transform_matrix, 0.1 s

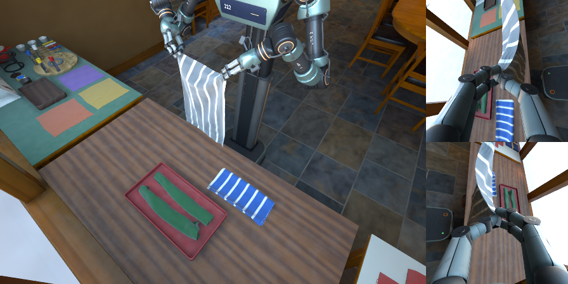R 401 -131 1251, 35 67 -66, 88 -1 47, 0, tips 0 -5 142, 12 4 144, -12 7 144. L 403 117 1253, 35 -67 -65, -88 1 -47, 0, tips 0 3 145, 12 -1 146, -12 -1 147. Base. Camera 976 509 1724, -49 -38 -78, -62 79 0
right matrix: -0.306 0.884 0.355 0.401 0.746 -0.009 0.666 -0.131 0.591 0.468 -0.657 1.251; gripper: 0.000; thumb: 0.000 -0.005 0.142; index: 0.012 0.004 0.144; middle: -0.012 0.007 0.144
left matrix: -0.321 -0.881 0.348 0.403 -0.741 0.005 -0.671 0.117 0.589 -0.474 -0.654 1.253; gripper: 0.000; thumb: 0.000 0.003 0.145; index: 0.012 -0.001 0.146; middle: -0.012 -0.001 0.147
base: 0.000 0.000 0.000

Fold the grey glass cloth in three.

right matrix: -0.307 0.883 0.355 0.401 0.746 -0.009 0.666 -0.127 0.591 0.469 -0.656 1.252; thumb: 0.000 0.008 0.135; index: 0.012 -0.005 0.139; middle: -0.012 -0.005 0.139
left matrix: -0.320 -0.881 0.347 0.404 -0.739 0.004 -0.673 0.120 0.592 -0.472 -0.653 1.253; thumb: 0.000 -0.017 0.133; index: 0.012 0.015 0.138; middle: -0.012 0.014 0.138
